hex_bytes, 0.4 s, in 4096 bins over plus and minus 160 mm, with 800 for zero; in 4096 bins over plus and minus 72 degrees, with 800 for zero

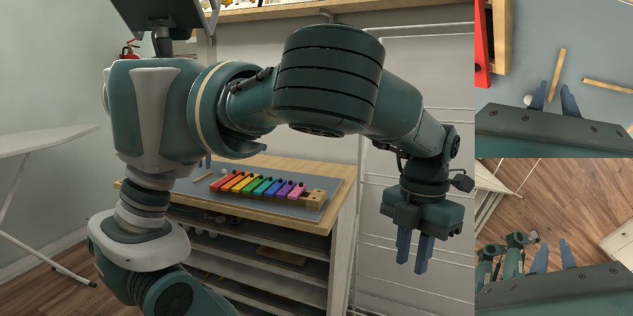R 291 334 481, 0 100 0, 49 0 -87, 23. L -141 394 1229, 0 100 1, -89 0 46, 28. Base. Camera 460, -1 29 96, 100 2 0

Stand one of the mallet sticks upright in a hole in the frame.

800800800800800800CB06788368E88138147FFBFB800800800
